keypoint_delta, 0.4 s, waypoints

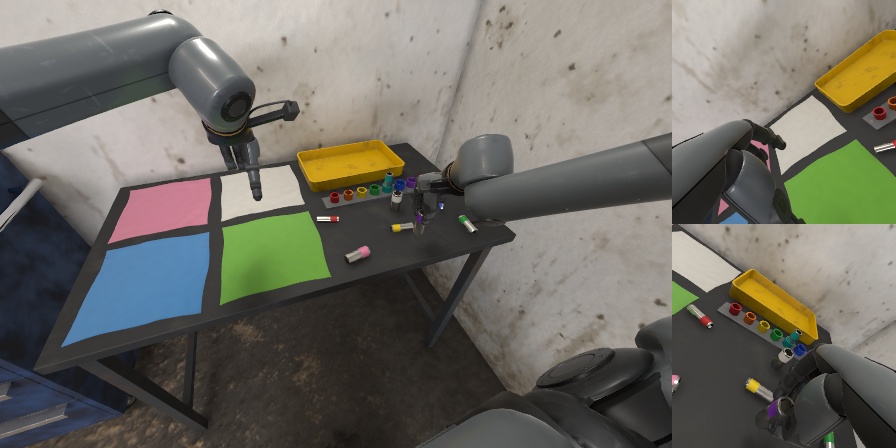R 202 397 468, 0 100 1, -12 -1 99, 16, tips 16 29 124, 25 60 125, 6 62 124, -14 42 57. L -168 286 447, 0 100 0, 38 0 -92, 71, tips 17 13 122, 29 -105 124, 6 -44 75, -13 -40 67. Base. Camera 1310, 0 68 74, 100 0 0

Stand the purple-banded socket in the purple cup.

R508474556499500515503500485t503522493i499486495m500491496r500500500 L500500500502500496498500504t500500500i500500500m500500500r500501500
